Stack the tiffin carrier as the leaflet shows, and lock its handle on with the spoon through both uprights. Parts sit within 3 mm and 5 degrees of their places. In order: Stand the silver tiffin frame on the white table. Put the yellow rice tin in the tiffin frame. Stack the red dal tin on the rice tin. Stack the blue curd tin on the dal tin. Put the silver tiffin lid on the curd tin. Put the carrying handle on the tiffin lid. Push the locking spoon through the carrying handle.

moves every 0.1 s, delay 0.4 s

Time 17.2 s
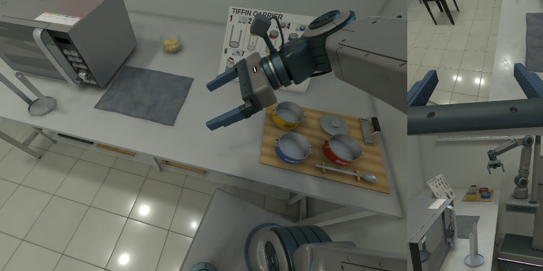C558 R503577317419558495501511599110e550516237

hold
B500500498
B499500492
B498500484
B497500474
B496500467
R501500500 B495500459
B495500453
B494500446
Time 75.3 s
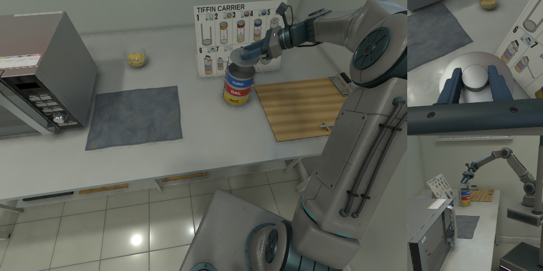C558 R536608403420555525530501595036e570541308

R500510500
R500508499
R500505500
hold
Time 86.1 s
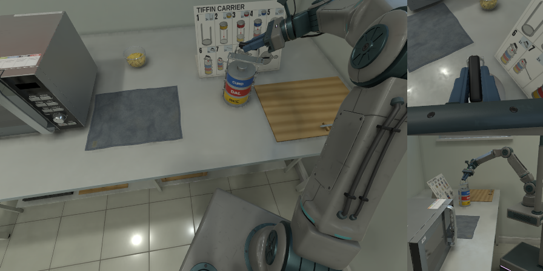C558 R536599403422558524530500595015e567539306

R501506500
R501506500
R500505500
R500505500
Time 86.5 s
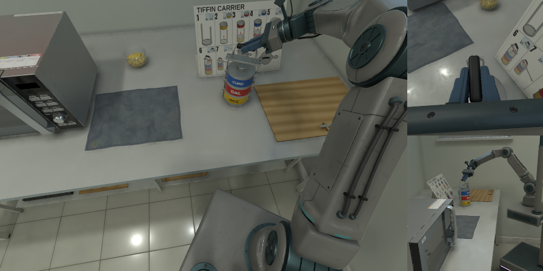C558 R534601403422558524530500595015e567539307

R500505500
R500506499
R500506499
R500505500
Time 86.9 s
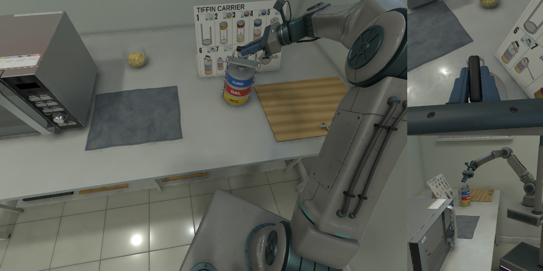C558 R535603403422558524530500595015e567540308

R500503500
hold
hold
R500501500500500500517
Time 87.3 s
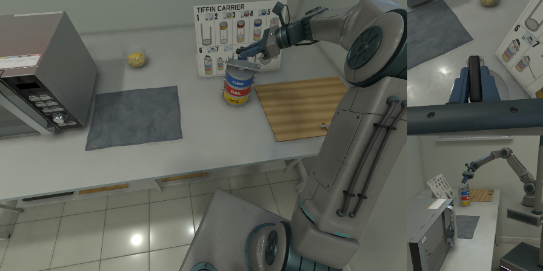C558 R535606403422558524530500595015e567540308

R500500500
hold
hold
hold
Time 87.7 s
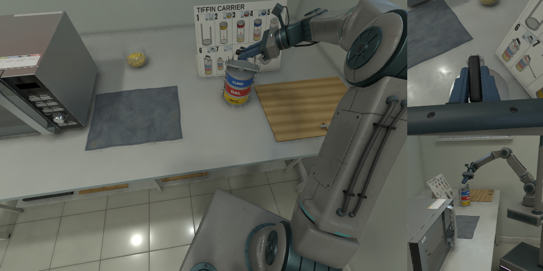C558 R534606403422558524530500595023e567540308

hold
R506491498
R513483496500500500503
R525477492
R536476489500500499500
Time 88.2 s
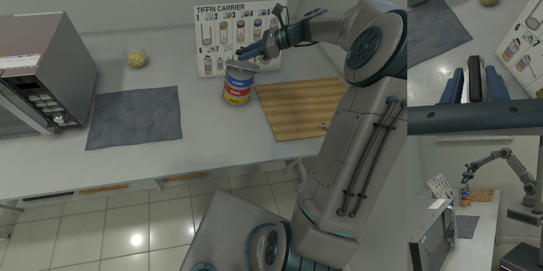C558 R534606403422558524530500595032e567540308

R545481486499498496500
R549490484498496493503
R551504485497495491500
R551515485497495489500
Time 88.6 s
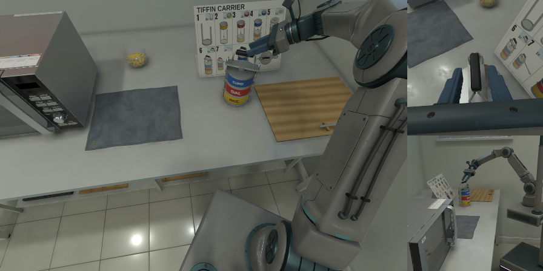C558 R544598400422558525530500595035e570538304

R551521485497494488500
R550522485497494488504
R551522485497494489500
R551522485498494489500
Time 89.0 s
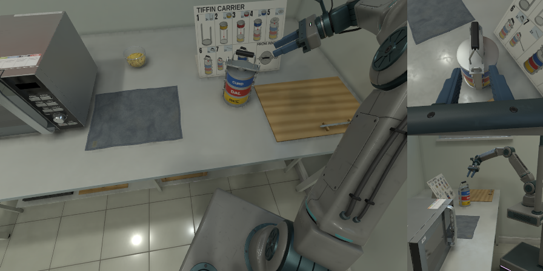C558 R565598394429568518524500597038e575539304

R551522485498494488500
R551522485498494487504
R551521486498494488500
R551521486499495488500
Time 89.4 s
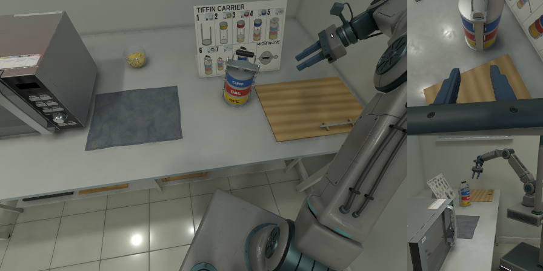C558 R587607387440580509516500599042e581544306

R551521486499495488500
R551521485499494488504
R551521486500494488500
R551521486500494487500
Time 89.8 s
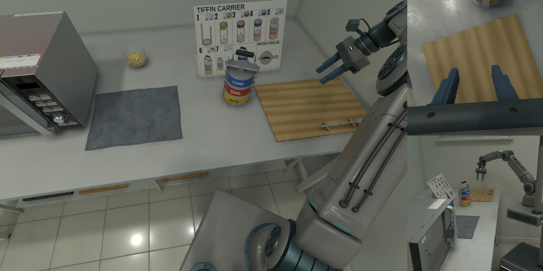C558 R609616381454589503507501600046e587549308

R552520486500494487500
R552521487501494488503
R552521487501495488500
R550520486501495488500
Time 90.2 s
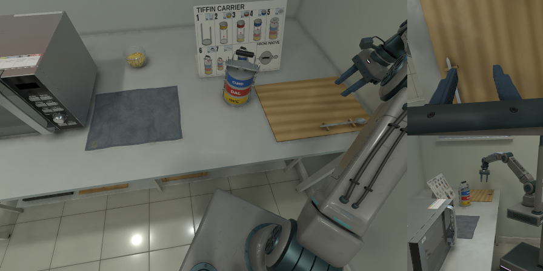C558 R630625375471596499499501600050e593554309

R547518488501495488500
R543517489501495490503
R532512492501496492500
R522508494501498495500
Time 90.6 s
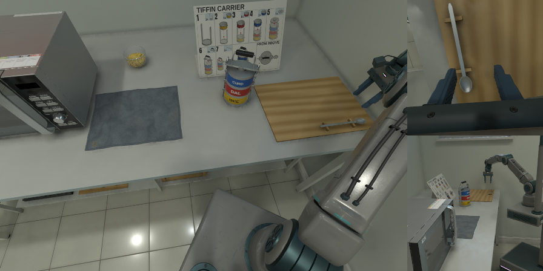C558 R652634369488599498490501600053e599559309

R510503498501499497500
hold
hold
R499500500
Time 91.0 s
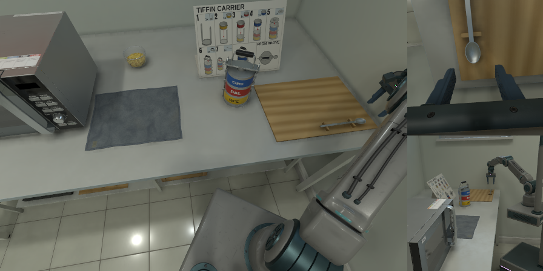C558 R666639366499600499485501599056e603563309

R499502500500500500497
R497509499
R494517499500500500495
R492524499
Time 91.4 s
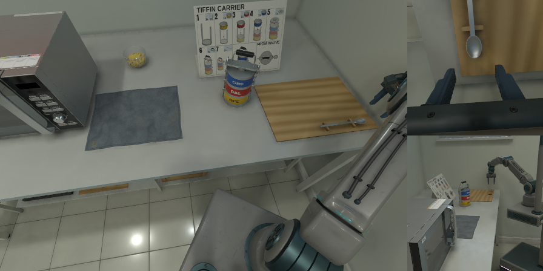C558 R667640365500600500484500599056e603563309

R492527499500500500496
R493526499
R494523499500500500497
R496520499
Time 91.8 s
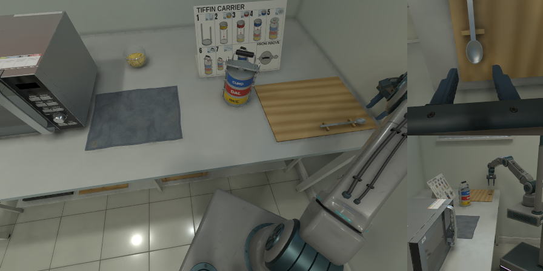C558 R665646365500600499484501599049e602563309

R497516500
R499509500
hold
hold
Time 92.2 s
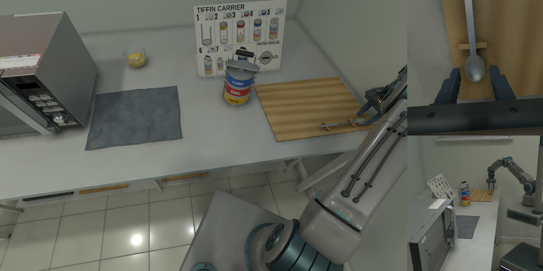C558 R663656365500600499484501599042e602565311

R500500500500500500460
R500500500500500500460
R500500500500500500472
hold
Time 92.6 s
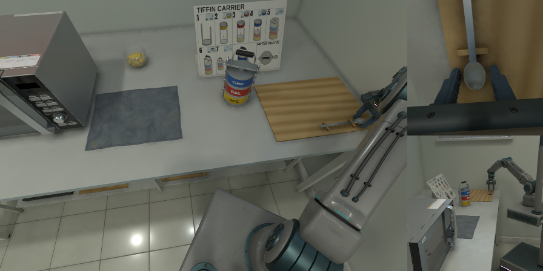C558 R663659365500600499484501599042e602566311

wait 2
R500489500
R499477500
R495464501
R488458503500501500500
R475459507500505500500
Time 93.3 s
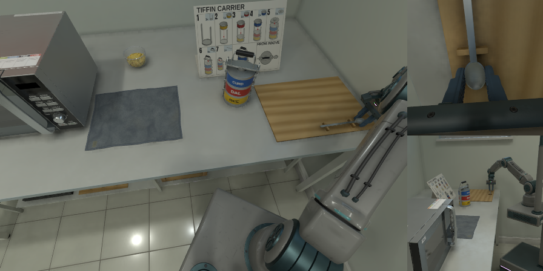C558 R663658365500600499484501599027e602565311

R463466510499509500500
R455474512499511500500
R452478513500512501500
R451479513500511501500
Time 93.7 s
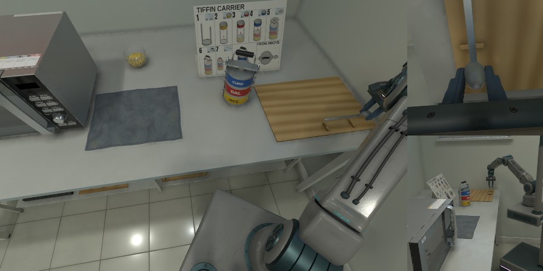C558 R659643366500600500486500599027e596556309

R450480513500511500500
R450480513500511500500
R451479514500511500500
R451480514500511501500
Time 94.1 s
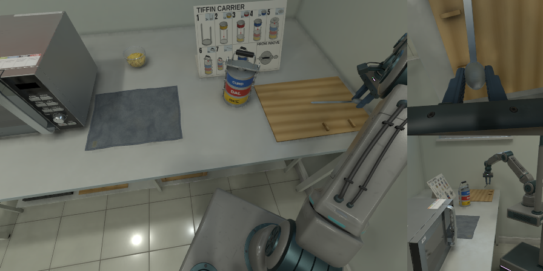C558 R640632371500600500502500600027e583547308

R451481514500510501500
R454484513500509500500
R458488512500507500500
R468494509500504500500
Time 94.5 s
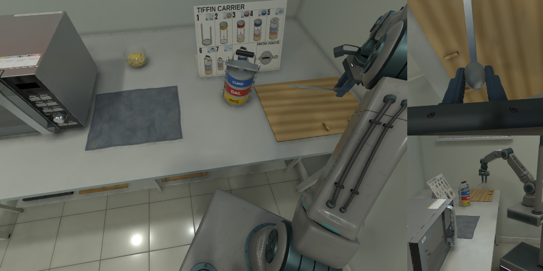C558 R619623377501600500519500598027e570540307

R479498506
R490500503
R496500502500500501500
hold
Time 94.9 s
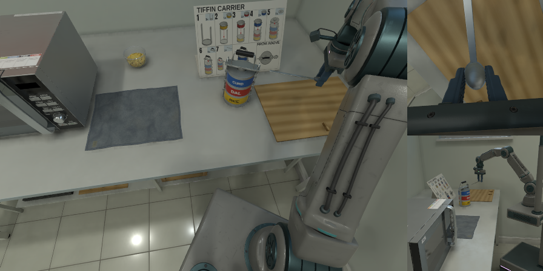C558 R601617382501600500530500595027e562537306

hold
R498500500
R495500501
R494500502
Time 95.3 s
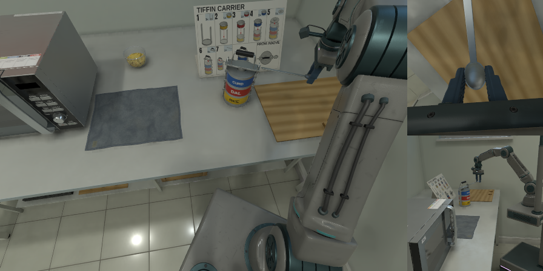C558 R597617383500600500531500595027e561537306

R494500502
R494500502
R494500502
hold
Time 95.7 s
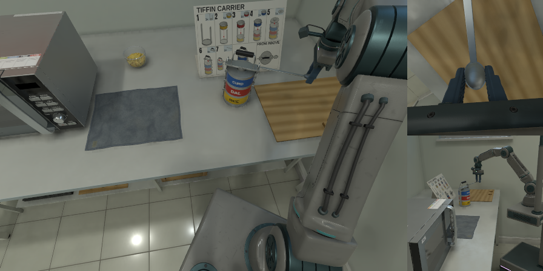C558 R595617383500600500531500595027e560537306

R499500500
hold
hold
R491499503
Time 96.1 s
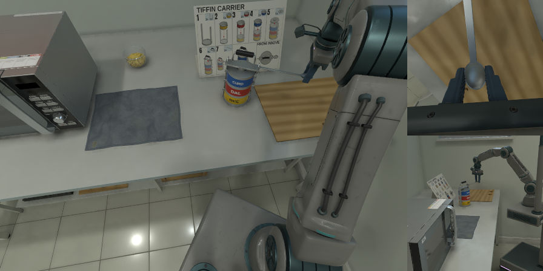C558 R593617384500600500531500595027e559537307

R482499506
R476500507
R476500507
R475500508
R474500509
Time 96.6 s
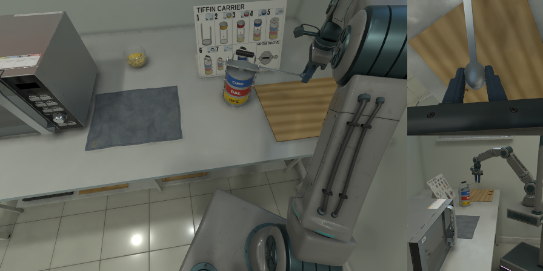C558 R590617385500600500531500595027e557537307

R474500508
R475499508
R477499507
R481500506
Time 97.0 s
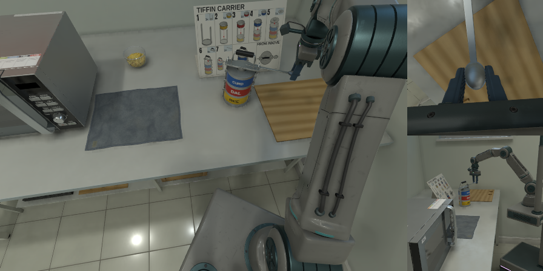C558 R580617388500600500531500595027e553538308

R486500505
R490500504
R491500503
R491500502
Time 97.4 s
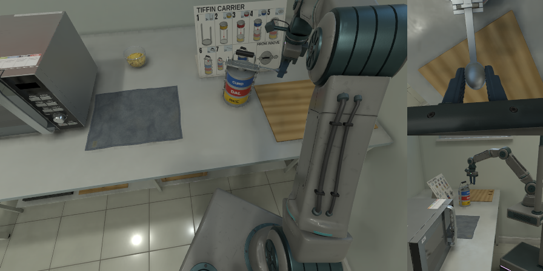C558 R570617392500600500531500595027e550539309

R491500503
R490500503
R490500503
R490500503
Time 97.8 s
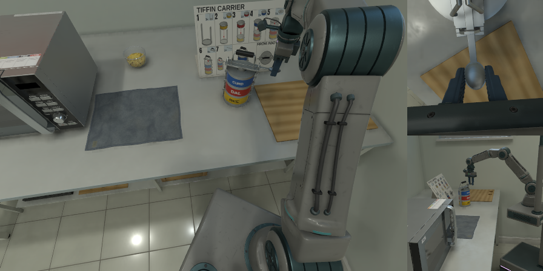C558 R565617393500600500531500595027e548539310

R494500502
hold
hold
hold
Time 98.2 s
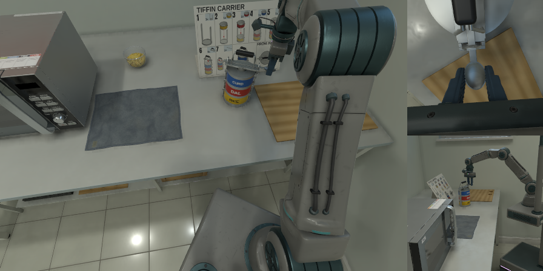C558 R561618395500600500531500595027e546540311

hold
R500499500500500500515
hold
hold
hold
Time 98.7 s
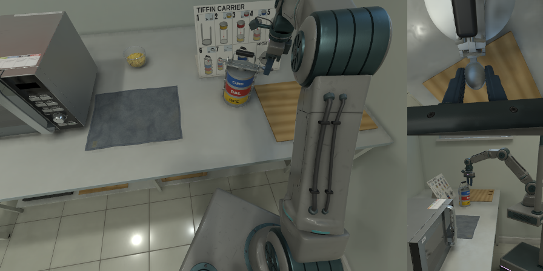C558 R560618395500600500531500595027e546540311

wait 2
R506493498
R513485496
R521476493
R526472491
R527471491
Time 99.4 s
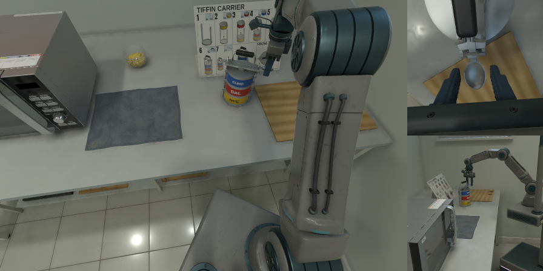C558 R561617395500600500531500595042e546540310

R526472492
R520479494
R513486496
R506493498
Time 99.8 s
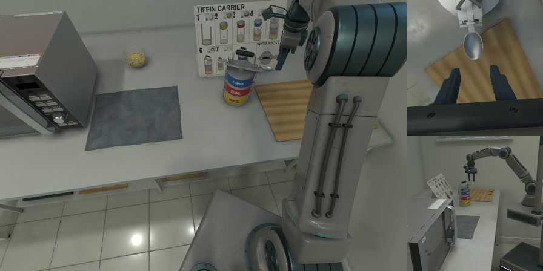C558 R571605392500600500531500595042e550537307

hold
hold
hold
hold
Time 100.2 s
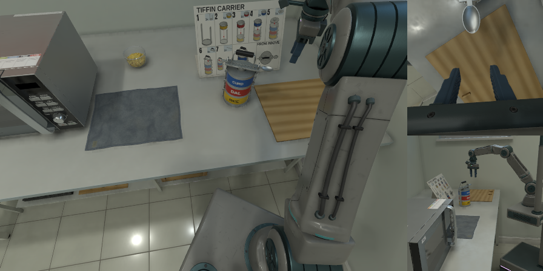C558 R577599390500600500531500595042e553536305

hold
hold
hold
hold
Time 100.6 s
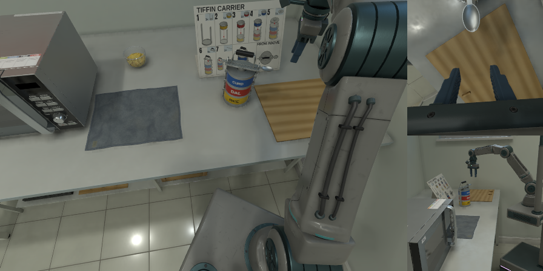C558 R577599390500600500531500595042e553536305

hold
hold
hold
hold
